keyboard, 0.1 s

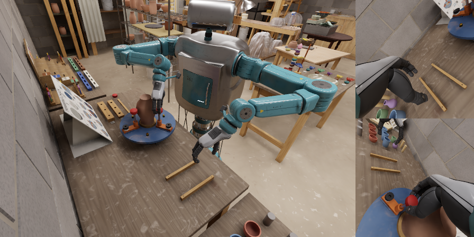R -75 511 731, 0 100 0, -23 0 -97, 27, tips 14 24 124, 23 66 125, 6 67 126. L 125 533 465, -1 100 1, 90 0 44, 64, tips 15 -7 124, 24 -86 126, 6 -86 126. Base. Camera 706, 2 61 79, 100 -3 0

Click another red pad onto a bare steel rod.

R> f2 x15 L> x1
